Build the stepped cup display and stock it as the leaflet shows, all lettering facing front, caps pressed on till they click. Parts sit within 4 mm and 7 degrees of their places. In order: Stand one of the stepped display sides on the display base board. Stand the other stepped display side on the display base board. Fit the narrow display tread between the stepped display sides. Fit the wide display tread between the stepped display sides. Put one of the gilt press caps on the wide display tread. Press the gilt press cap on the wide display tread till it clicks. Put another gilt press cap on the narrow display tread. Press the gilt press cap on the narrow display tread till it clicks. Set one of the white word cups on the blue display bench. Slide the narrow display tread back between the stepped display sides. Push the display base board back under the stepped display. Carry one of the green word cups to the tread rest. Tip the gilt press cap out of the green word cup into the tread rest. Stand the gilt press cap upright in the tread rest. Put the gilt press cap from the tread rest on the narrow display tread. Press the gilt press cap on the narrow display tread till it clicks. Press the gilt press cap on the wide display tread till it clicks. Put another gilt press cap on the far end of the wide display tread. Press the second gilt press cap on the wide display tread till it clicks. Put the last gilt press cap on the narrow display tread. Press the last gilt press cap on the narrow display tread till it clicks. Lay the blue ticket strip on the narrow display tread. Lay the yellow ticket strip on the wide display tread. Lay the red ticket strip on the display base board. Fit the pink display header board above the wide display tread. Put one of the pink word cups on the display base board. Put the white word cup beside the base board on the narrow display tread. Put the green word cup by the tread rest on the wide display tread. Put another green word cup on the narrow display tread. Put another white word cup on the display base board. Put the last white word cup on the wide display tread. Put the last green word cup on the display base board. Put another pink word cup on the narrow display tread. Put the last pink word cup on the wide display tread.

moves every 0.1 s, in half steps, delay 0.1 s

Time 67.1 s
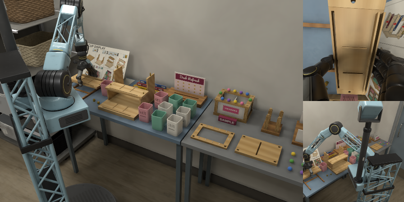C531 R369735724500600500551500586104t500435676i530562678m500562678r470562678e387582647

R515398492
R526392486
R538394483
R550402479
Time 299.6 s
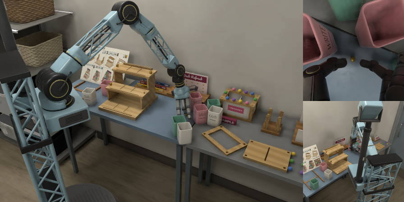C531 R550743619526596488479494402033t500470658i530624657m500527660r470625657e465586607

hold
R498516498
R498532498t500503500i500499501m500496499r500498502
R498540498t500501500i500501500m500499500r500500501e513526506
R498534500t500502500i500500501m500498500e511524507
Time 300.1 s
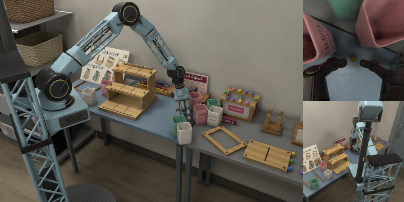C531 R549747619525596488480493402032t500471657i530624657m500527660r470625657e466588608

R498528498t500505499i500495504m500493498r500496503e509520507
R498524498t500500501i500500499m500499500r500500499e507516505
R500514500t500503499i500498501m500496499r500499500e505510503
Rt500498502i500504497m500503502r500504497e502506502
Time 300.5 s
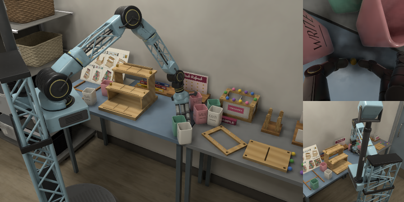C531 R549752619526596488480494402023t500475656i530621660m500522659r470620661e468592609

R500508498t500498502
Rt500497503m500503501r500504496
Rt500499502m500498500r500505495
R502502498t500503502m500495500r500504496
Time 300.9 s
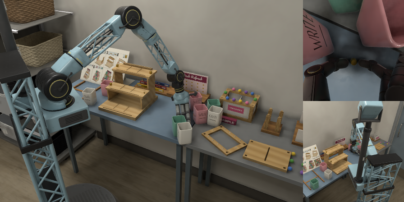C531 R549752619526596489480494402026t500475656i530625656m500524660r470621660e468592609

R501498496r500504496
R503498495t500504501m500495500
Rt500503501m500495500
Rt500503500m500495500r500504496
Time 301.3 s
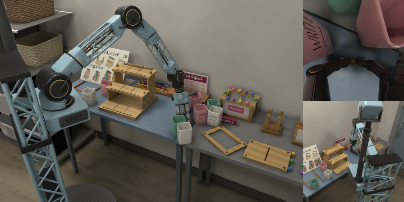C531 R549752618525596489480494402018t500477657i530625657m500519660r470621661e468592609

Rt500499500m500499500
R500498500t500500499i500498501m500498498r500503497
R500488500i500495504m500497498r500500499
R500474500t500502499i500494505r500499501
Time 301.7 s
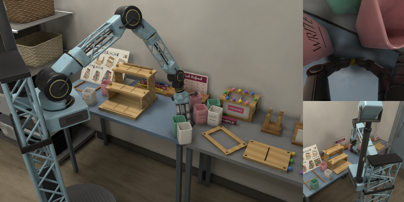C531 R550752618526596488480494402015t500478658i530624657m500517660r470620661e468592609

R500452500i500492506r500499500
R500438500i500492506r500501499
R500434500i500493505
R496438501498498500500i500495504r500495503e481456480
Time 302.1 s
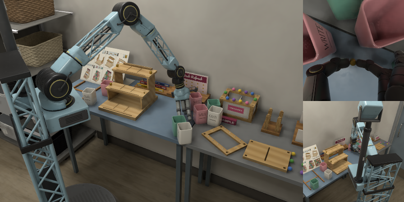C531 R550741618526596488480494402014t500478657i530615665m500516660r470617663e464583606

R486438502498490500500r500495504e476450475
R472436502500482500500
R444436502500476500500r500497502
R422436505500472502500r500499501
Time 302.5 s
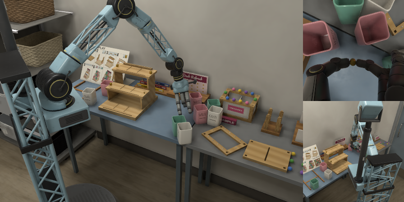C531 R547730619527596490486493401014t500478657i530611668m500516660r470613666e459574602

R408442507500470502500
R404448505500470502500r500499500
R400452510498468502500i500499500m500497499r500501499
R402454518498468500500t500502499i500498501r500500499
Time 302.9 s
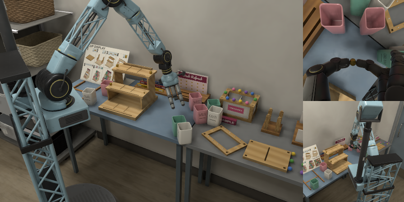C531 R529718620528596496508494400014t500478657i530611668m500516660r470612667e446559596

R403454526500470500500i500497502r500496502
R405452531500470502500i500497502m500496499
R410450539500470502500i500497502r500495503e446454459
R414452546500470502500
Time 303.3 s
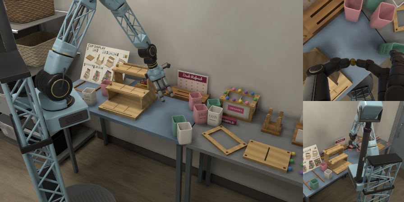C531 R508708624529596502530493405014t500479657i530608670m500516660r470609669e431547591

R416460552500470502500
R417474556498470502500
R430508550498472502500
R446542536500474502500
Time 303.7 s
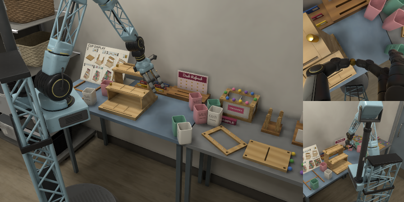C531 R490699635528596508550493414014t500479657i530606671m500516660r470606670e420540585

R471560520500480502500
R487558508500484502500
R496546503
R500534498
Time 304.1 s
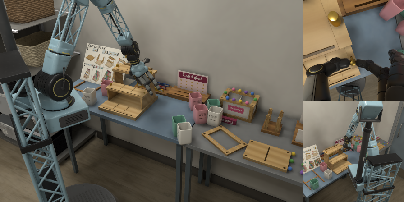C531 R482709640526596512563493423014t500479657i530606671m500516660r470606670e423544592

R500522498502500500500t500502500
R500514498i500501499m500497499r500501499
R500508500i500502498r500503499
R500506500i500503498r500503498
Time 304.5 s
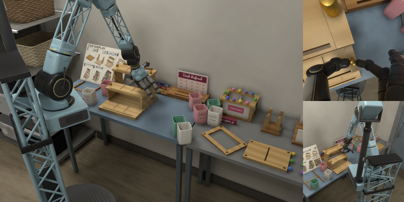C531 R482715640525596513564493424014t500478657i530606671m500516660r470606670e425546596

Ri500503498r500502499
hold
hold
R500508500
R500518500
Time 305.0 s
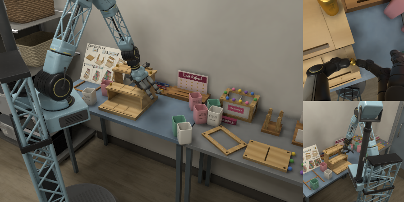C531 R482716640525596513564493424014t500479658i530609668m500516660r470609668e425547597

R500518502
R500510502
R498508498
R500512498
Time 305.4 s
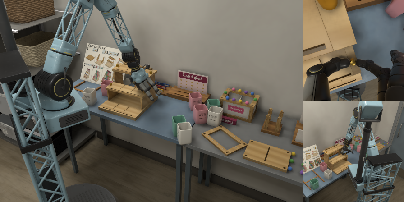C531 R482719641525596513564493424014t500479658i530610668m500516660r470609668e426549600

R500510500
hold
hold
hold
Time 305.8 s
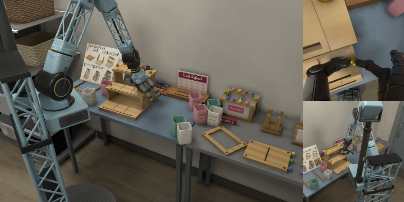C531 R482720640525596513564493424014t500479658i530610668m500516660r470609668e426550601

hold
R500492500t500501500m500498499
R500486500t500499500m500499500
R500488500m500501500
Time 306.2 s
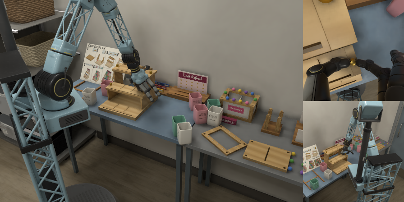C531 R482719641525596513564493424014t500479658i530610668m500516661r470609668e426549600

R500496498t500499500
Rt500499500m500502500
Rt500498500
Rt500503500i500515489m500497499r500515488
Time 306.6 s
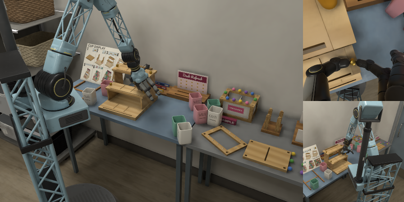C531 R482719640525596513564493424016t500477658i530610668m500517661r470609668e426549600

R500502500t500506500m500494499
R500504500r500513490
R500506500t500505500m500495500
R500510500t500502499i500501499m500495498r500501500
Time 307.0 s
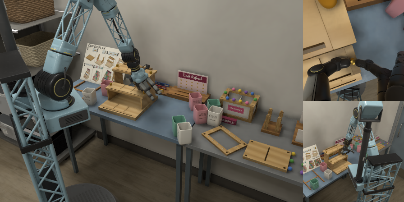C531 R482719640525596513564493424011t500480658i530623658m500515660r470623658e426549600

R500512500i500498501m500494497r500496504
R500514500i500497503r500494505
R500512498t500502499i500495504r500496503
Ri500494505r500498502
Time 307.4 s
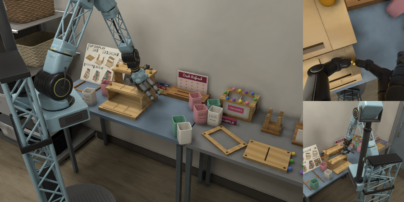C531 R482719641525596513564493424011t500481657i530622659m500515659r470622660e426549601

Rt500503499m500494498r500495503
Ri500494504m500493497r500494505
Rt500504499i500495504m500492497r500495504
R500506498t500505499i500494504r500494504
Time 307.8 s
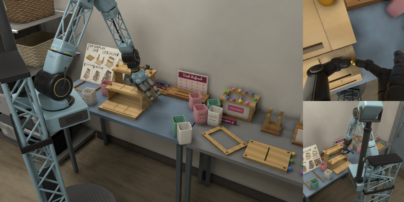C531 R482720641525596513564494424011t500480657i530616664m500514659r470616664e426549601

R500502498i500492505m500491497
R500500498i500492505r500493505
R500496500t500503499i500492505m500493497r500492505
R500492500i500492505m500494498r500492505
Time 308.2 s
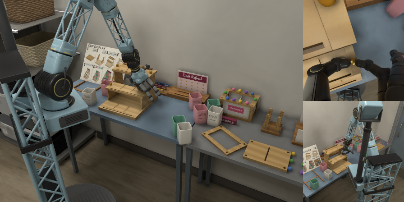C531 R482719640525596513564493424010t500480657i530608669m500514660r470610668e426549600

R500488500t500502499i500493504m500495498
R500488500i500496502m500496498r500497502
Ri500499500m500497498r500499500
Rt500503499i500503498m500497499r500501499
